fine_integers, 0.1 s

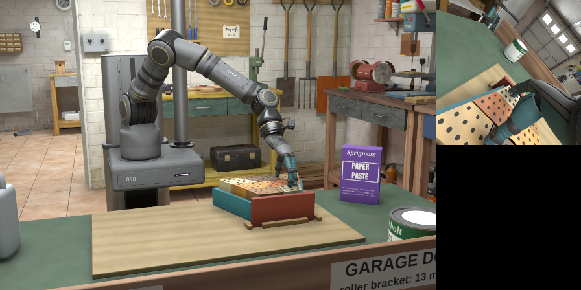R 458 337 941, 2 1 -100, 100 2 2, 81, tips 13 -11 103, 18 89 104, 3 89 105. Base. Camera 1537 -127 1286, -94 25 -21, 26 97 -1
45832,33696,94095,21920,22433,318,8060,1279,-1055,10308,1806,8929,10400,311,8916,10490,0,0,0

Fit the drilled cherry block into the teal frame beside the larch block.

45786,33702,95032,21921,22434,321,8060,1274,-1050,10310,1800,8951,10392,308,8969,10536,-1,4,0
